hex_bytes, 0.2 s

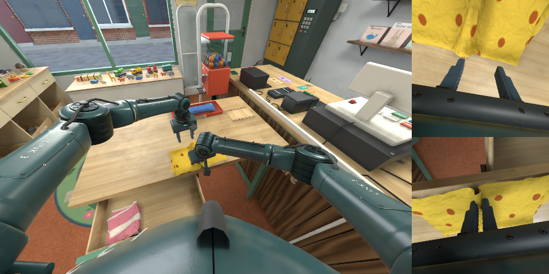R -28 536 393, -13 94 33, -91 1 -41, 8. L -102 485 496, -1 100 5, -92 1 -39, 55. Base. Head 2 44. Camera 1365, 0 69 72, 100 0 0

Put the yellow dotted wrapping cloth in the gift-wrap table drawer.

800800800800800800F6681E79B8317F082780173A800800800800800
